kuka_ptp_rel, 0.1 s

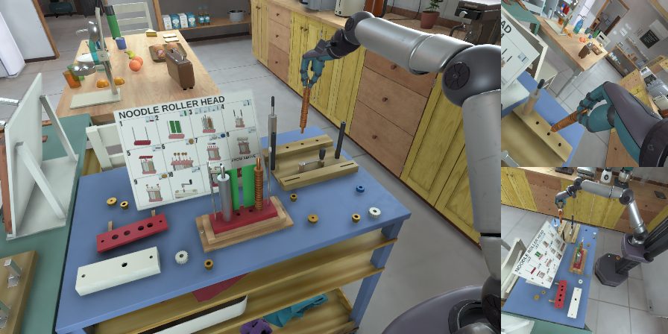R joints 14 47 13 43 10 47 -28, 800 -40 272, 17 5 -99, 95 26 17, 1, tips 16 38 124, 24 53 125, 7 53 125, -10 43 56, -22 42 51. Torso joints 606. Base. Camera -2 435 645, 75 -25 -61, -34 -94 -3

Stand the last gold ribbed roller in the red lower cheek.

PTP_REL {A1 0.02, A2 -3.41, A3 0.01, A4 3.88, A5 0.08, A6 -0.75, A7 0.69}
GRIP(0.0)
